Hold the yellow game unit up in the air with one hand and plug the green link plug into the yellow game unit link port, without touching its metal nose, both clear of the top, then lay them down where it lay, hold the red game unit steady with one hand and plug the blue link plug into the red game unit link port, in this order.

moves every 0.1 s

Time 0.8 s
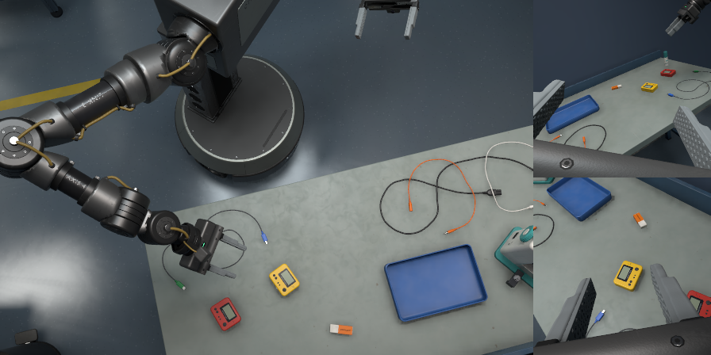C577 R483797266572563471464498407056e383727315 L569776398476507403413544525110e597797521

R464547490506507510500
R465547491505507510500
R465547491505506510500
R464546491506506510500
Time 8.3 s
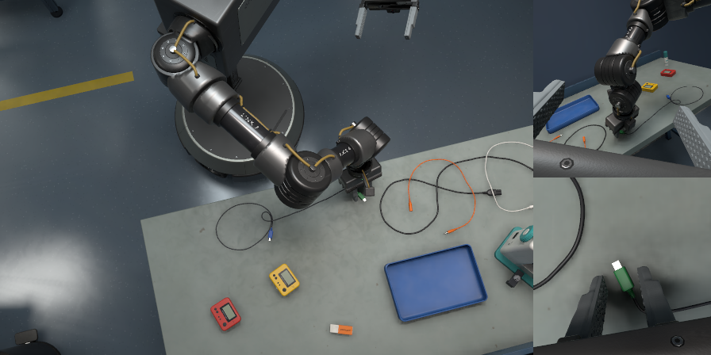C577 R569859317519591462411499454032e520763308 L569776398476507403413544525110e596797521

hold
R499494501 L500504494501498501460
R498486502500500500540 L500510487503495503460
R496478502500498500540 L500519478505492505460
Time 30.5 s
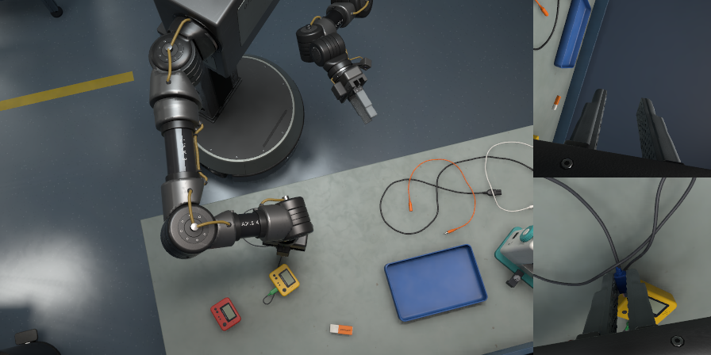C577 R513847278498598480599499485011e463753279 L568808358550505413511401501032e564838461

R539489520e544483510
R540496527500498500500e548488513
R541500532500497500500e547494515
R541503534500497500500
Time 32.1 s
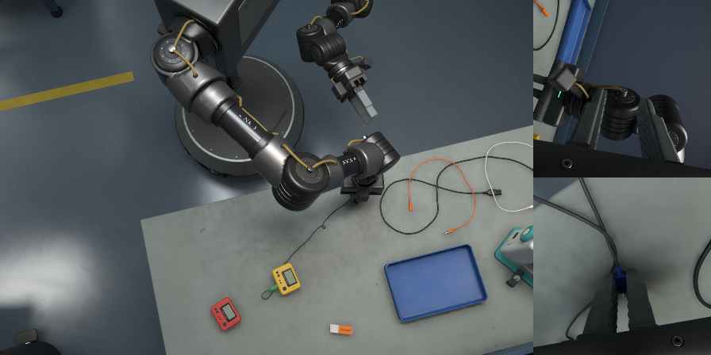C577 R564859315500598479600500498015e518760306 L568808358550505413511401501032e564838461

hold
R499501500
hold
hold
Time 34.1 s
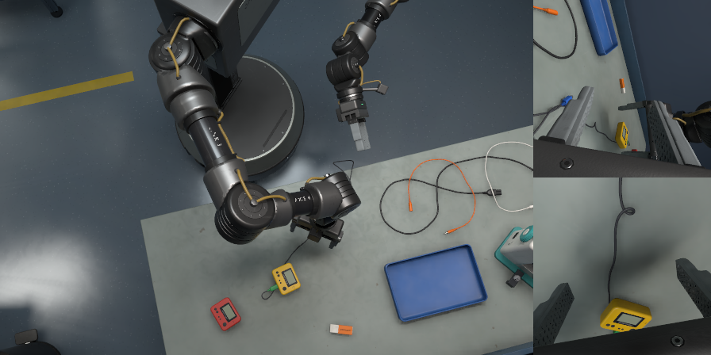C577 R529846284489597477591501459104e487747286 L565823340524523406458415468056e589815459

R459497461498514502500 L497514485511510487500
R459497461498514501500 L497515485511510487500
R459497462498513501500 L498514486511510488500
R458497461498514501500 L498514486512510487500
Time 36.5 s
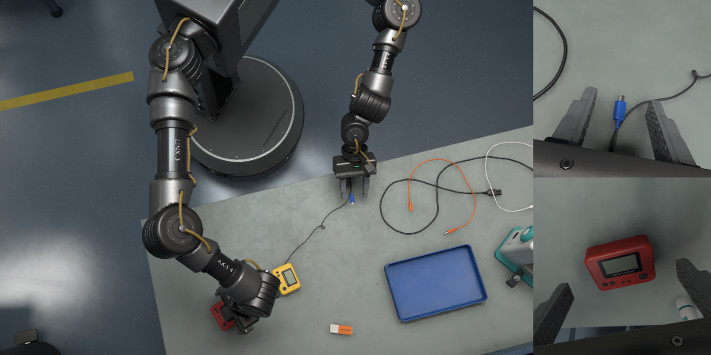C577 R475849236471594482552500415104e453753279 L562852314508571430401501490043e581785419

R491517496499499500500 L500514499500505500500
R494519498499499500500 L500512500
R498518500e501515499 L501508500
R500512500 L503504501
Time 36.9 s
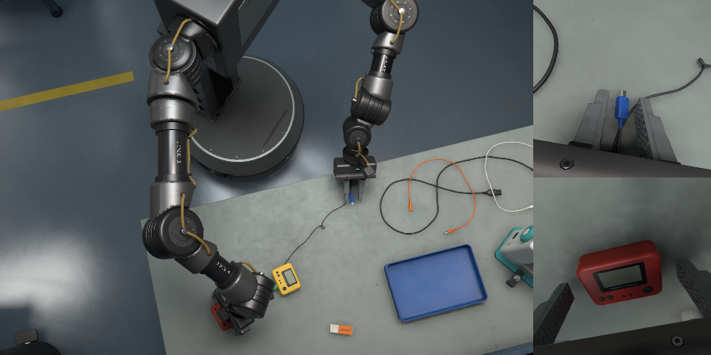C577 R472857234471594481554500416104e453758279 L562857314504571430400501494028e580787419

L507501501
R500501501 L508500501
L509500501
L508500501
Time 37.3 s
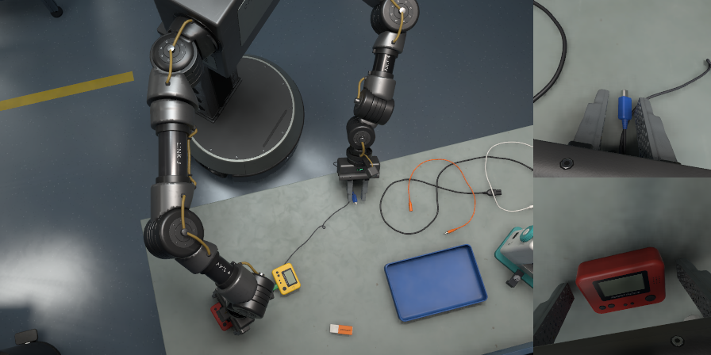C577 R472858235471594481554500416104e453760279 L565857314504571430400501494028e581787420

L507500501
hold
hold
R500499500500500500460
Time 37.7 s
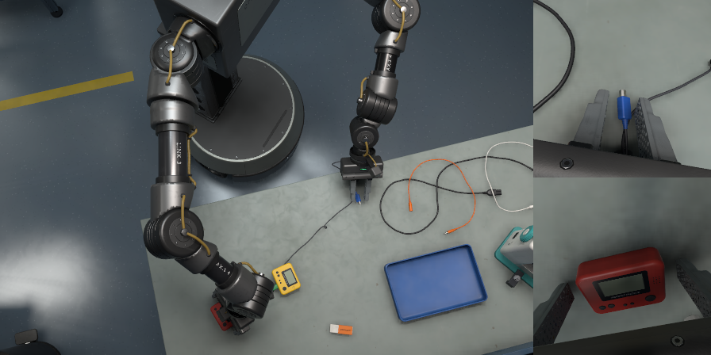C577 R472858235471594481554499416104e453760279 L567857314504571430400501494028e581787420

R500499500500500500460
R500500500500500500460
R500500500500500500460
R500500500500500500460
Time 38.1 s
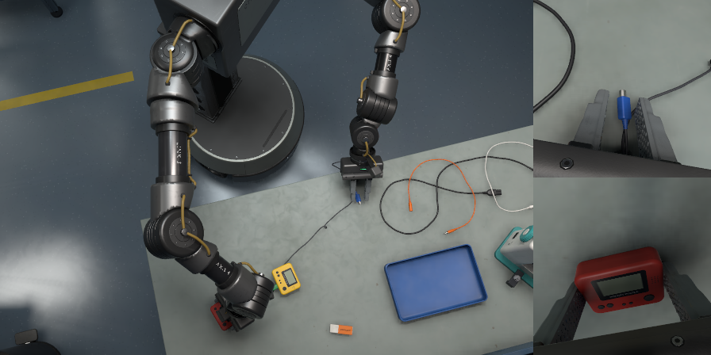C577 R472858234471594481554500416074e453759279 L567857314504571430400501494028e581787420

R500500500500500500490
R500500500500500500490
R500500501500500500490
hold
R500500500
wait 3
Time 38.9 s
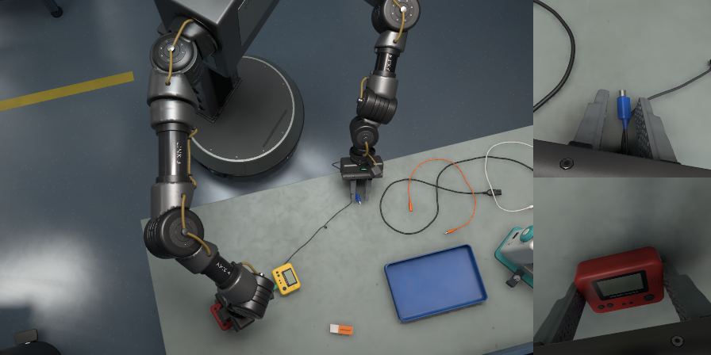C577 R472858234471594481554500416074e453760279 L567857314504571430400501494028e581787420

L500500500500496496500
L499500500501492491494
L498500500502490489500
L497500500502490489500
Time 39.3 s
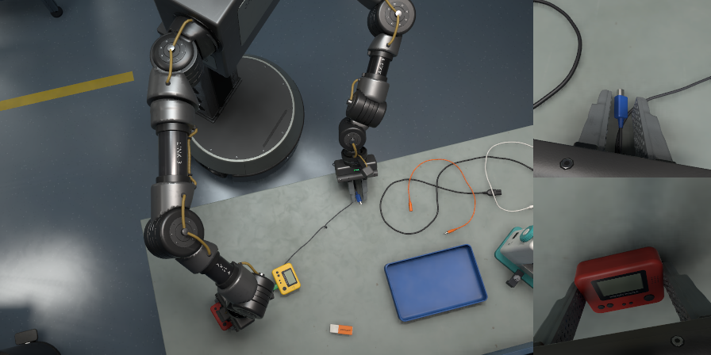C577 R472858234471594481554500416074e453760279 L567857314521570432402513483022e578787417

L498499500502490489500
L499498500502491490500
L500498500501494494500
hold
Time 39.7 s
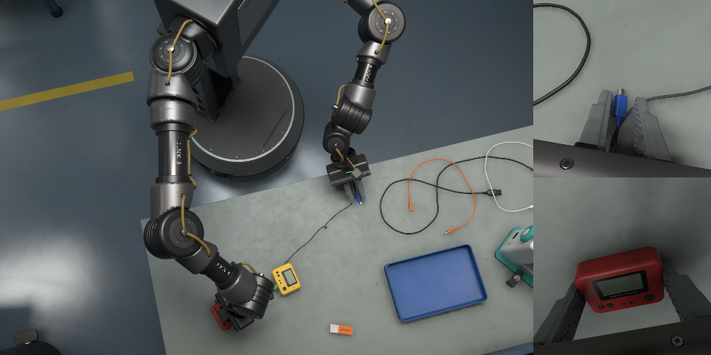C577 R472858234471594481554500416074e453759279 L566857314535568436407524474022e572788412

hold
L500500500500500500478
hold
hold
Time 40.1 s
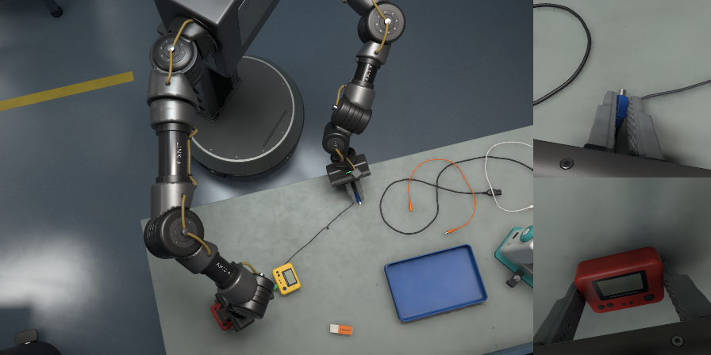C577 R472858234471594481554500416074e453760279 L566857314536568436407524474012e572788412

hold
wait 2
L502499501498497506508
L503498501496494513500
L503498502494493516500
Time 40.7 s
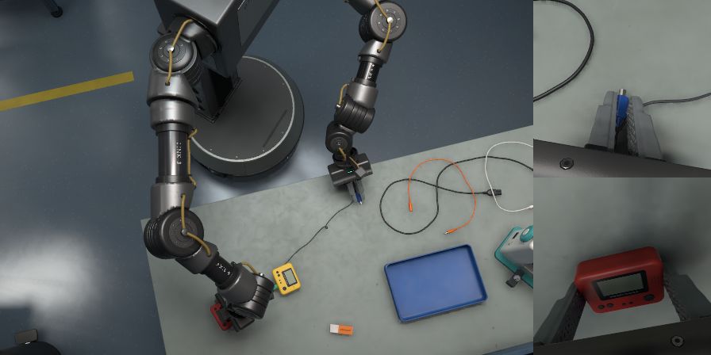C577 R472858234471594481554500416074e453759279 L567856314532570436406515469012e574789414

L503499502494494515500
L502501501495495511500
L502503500497495508508
L500503500498497504500
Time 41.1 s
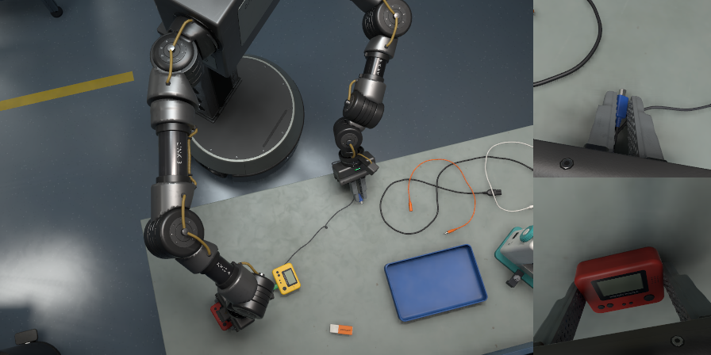C577 R472858234471594481554500416074e453760279 L568857315525571434408496461013e577792418

L500503500
L500503501
L500504501
hold
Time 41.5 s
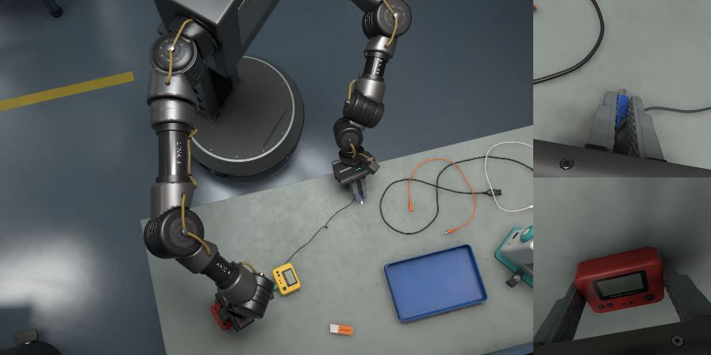C577 R472858234471594481554500416074e453760279 L568857315525570433409494460013e577793419

hold
L500501500
hold
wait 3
R500495500 L500501500500500500490
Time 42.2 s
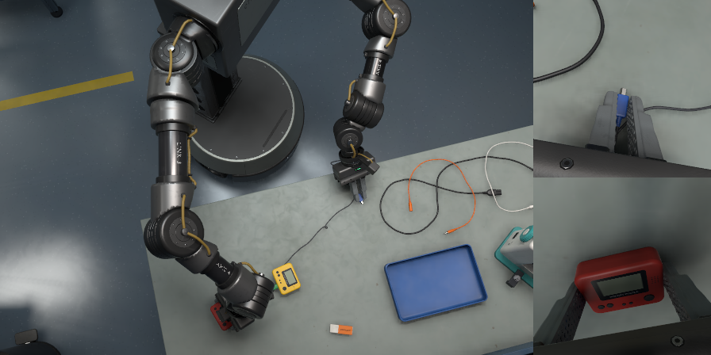C577 R472858234471594481554500416074e453760279 L568858315525570433409494460012e577793419

R501488501
R505481504500503500500
R511477507500507500500
R519479513500512500500
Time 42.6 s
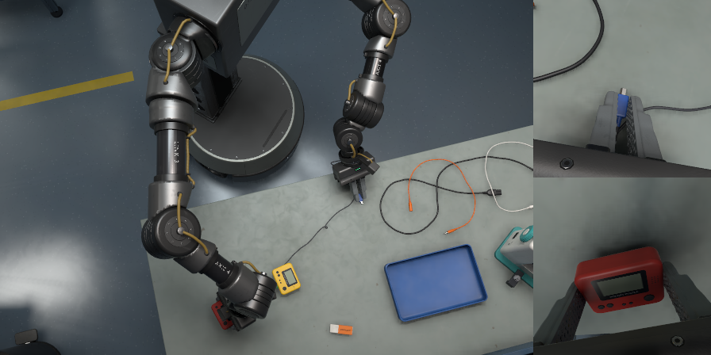C577 R474851236471594483550499413074e452756279 L568858315525570433409494460011e577793419

R525481517500517500500
R527484520501519501500e531490503
R529485520501519501500e535485505
R530487520500519501500e533488506
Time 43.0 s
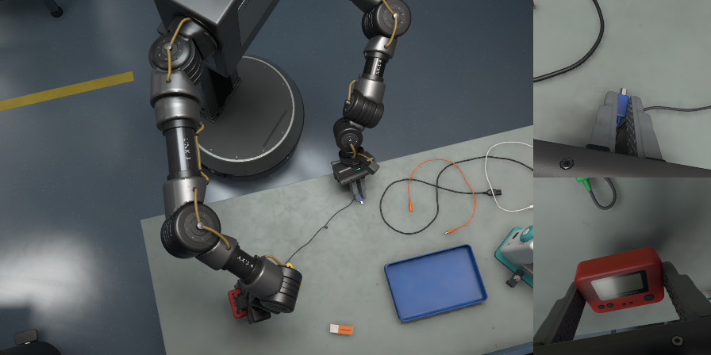C577 R485844244467594491525500403074e464752280 L568858315525570433409494460011e577793419

R531490521500519500500e533493507
R531495520500519500500e535494509
R532498520500519500500e537496511 L500501500
R534499521500519500500e534501511
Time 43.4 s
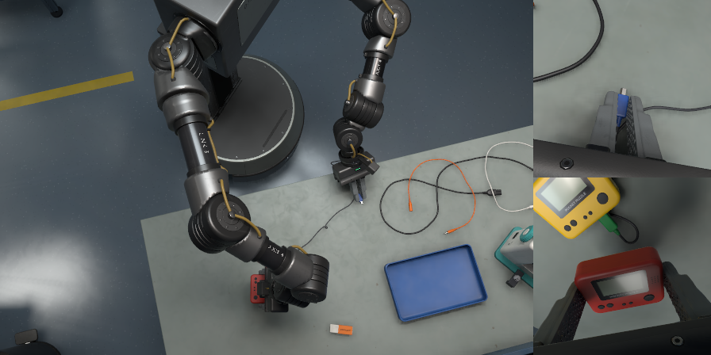C577 R499842252465594501497500400074e479749283 L568858315525570433409494460011e577793419

R535500521500519500500e533503512
R534501521500519500500e535504515
R533501520500519500500e532506515
R534500521500519500500e530505515
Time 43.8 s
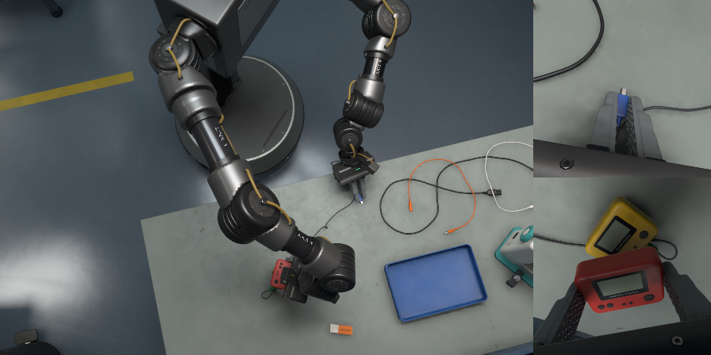C577 R514842261467594510468499405074e493751289 L568858315525570433409494460011e577793419

R534501521500519500500e530504517
R535501521500519500500e530504518
R535500520500519500500e528505518
R535501521500519500500e526507518
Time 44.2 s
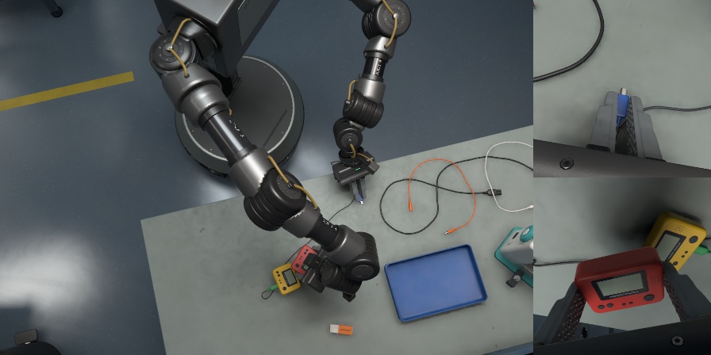C577 R529842270471594519443499418074e506753296 L568858315525570433409494460011e577793419

R533502520500518500500e522506517
R533504521500519499500e517506514
R532507522500519499500e514510512
R531510522500519500500e513510512
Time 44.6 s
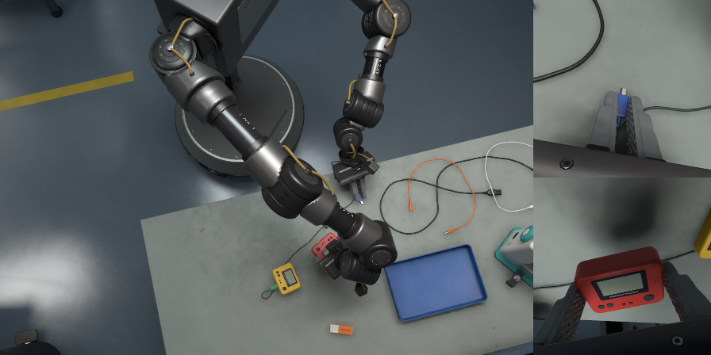C577 R543844279478594526422499437074e515756303 L568858315525570433409494460011e576793419

R531512523501519500500e512513512
R532511523500519500500
R531512523500519500500e511515513
R529513521500519500500e508513511
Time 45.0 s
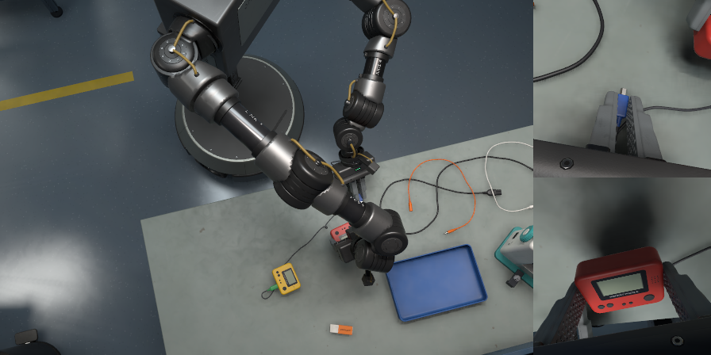C577 R556849288485594532408499462074e520763309 L568858315525570433409494460011e577793419

R527514519500517499500e508516511 L500500500
R520516515500512499500e509518511 L500499500501501500500
R513518509500508500500e506518511 L498497499501502499500
R507514505500504500500e504513508 L495496496501505499500
